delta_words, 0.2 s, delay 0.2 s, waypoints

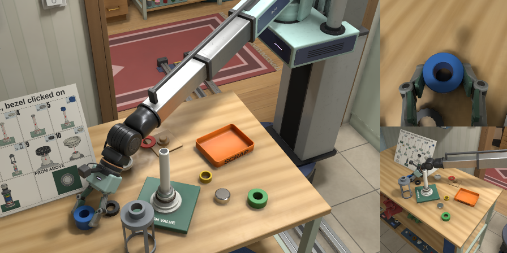R -268 997 770, -45 67 -59, -80 0 60, 53. Camera 1021, 1 66 75, 100 -1 0

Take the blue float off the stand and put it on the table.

R down 2 tipaway 0 close 7
